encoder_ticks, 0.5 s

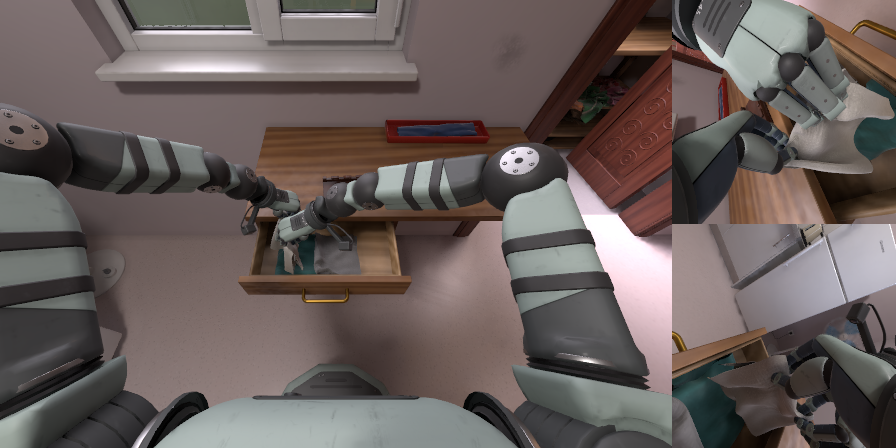R joints 103 10 55 91 8 -16 -107, 458 112 854, 18 21 -96, -28 95 15, 0, tips 12 36 102, 14 49 105, 3 48 105, -11 44 103. L joints 123 23 26 100 8 -9 -90, 538 135 855, 19 21 -96, -29 95 15, 0, tips 14 -37 102, 15 -50 105, 3 -47 104, -11 -44 102. Torso joints 691. Base. Head 0 55. Camera 128 1 1413, 57 0 -82, 0 -100 0
3221,2160,2668,3087,2137,1864,834,0,12,36,102,14,49,105,3,48,105,-11,44,103,3448,2306,2348,3189,2134,1947,1027,0,14,-37,102,15,-50,105,3,-47,104,-11,-44,102,691,0,0,2048,2048,2674

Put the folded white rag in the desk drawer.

3188,2218,2664,3137,2129,1941,828,0,16,57,92,16,33,98,4,40,102,-11,43,102,3399,2244,2364,3137,2117,1931,1003,0,16,-56,92,16,-34,99,3,-41,101,-11,-44,102,692,0,0,2048,2050,2674
